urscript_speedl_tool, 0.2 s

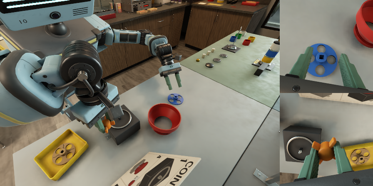R -113 333 215, 0 100 0, -52 0 -85, 27. L 178 466 534, 26 66 -70, -94 0 -35, 49. Base. Camera 550, -2 69 72, 100 3 0

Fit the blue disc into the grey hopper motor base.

speedl(in_tool([0.000, 0.000, 0.000, 0.00, 0.00, 0.00]), a=5) # right
rq_move(255) # right
speedl(in_tool([-0.005, -0.011, 0.002, 0.00, 0.00, 0.00]), a=5) # left
rq_move(141) # left
set_base([0.000, 0.000, 0.00])
